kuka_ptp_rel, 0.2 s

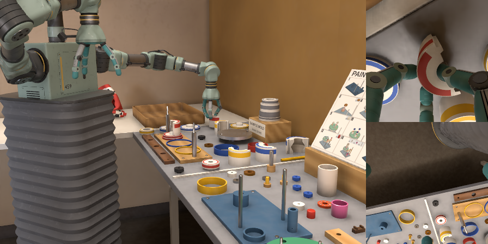R joints 118 42 -78 122 -102 130 130, 342 -170 370, 0 0 -100, 0 100 0, 142, tips 0 -82 147, 71 41 147, -71 41 147. L joints 76 79 -89 59 -114 93 0, 384 693 66, 0 0 -100, 67 74 0, 24, tips 0 20 147, 17 -10 147, -17 -11 146. Torso joints 381. Base. Camera 1186 -1165 473, -45 87 -21, 89 46 -2

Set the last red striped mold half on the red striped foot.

L: PTP_REL {A1 2.61, A2 2.20, A3 0.53, A4 5.72, A5 -3.16, A6 3.75, A7 2.12}
L: GRIP(8.7)
L: SET_index({index_x 1.3, index_y 0.7, index_z 0.9})
L: SET_middle({middle_x -0.7, middle_y 1.1, middle_z 0.6})
